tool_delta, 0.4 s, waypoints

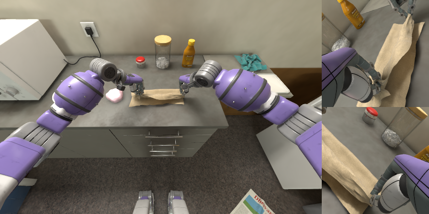R 113 458 415, 0 100 -2, -31 2 95, 0, tips 13 43 122, 17 52 124, 7 45 62, -10 43 56. L -118 458 412, 1 100 -2, -67 -1 -74, 0, tips 16 -50 121, 25 -57 125, 4 -55 124, -12 -53 122. Base. Head 0 54. Camera 1411, 0 81 58, 100 0 0

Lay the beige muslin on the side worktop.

R501494507519505500500t506527485i506472484r500500501 L502506507486513500500t503477487i494519491m500507497r500501500 B500500500 E500500
